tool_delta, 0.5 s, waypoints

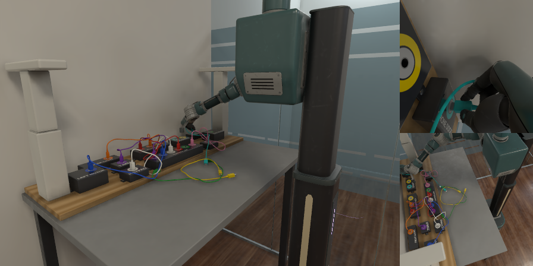R -50 326 1454, 42 67 61, -75 -11 65, 0, tips 8 40 123, 15 64 128, 6 45 63, -10 43 56, -22 42 51. Base. Camera 402, 0 23 97, 100 1 0

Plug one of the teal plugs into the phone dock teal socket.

R503495508506500502500t511534482i509453475m500500501r500500501l500500500 B500500500
